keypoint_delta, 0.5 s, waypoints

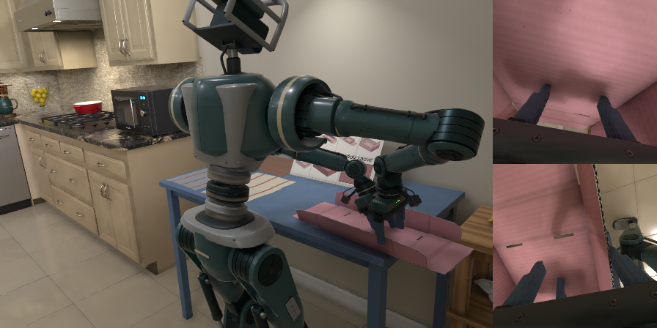R 381 516 995, 9 99 8, -77 12 -63, 91. L 408 556 1105, 35 84 -42, 76 0 64, 70. Base. Camera 1374, -2 28 96, 100 7 0

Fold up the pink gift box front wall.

R538496531475517478481488483 L498508499501503503493501498 B500500500
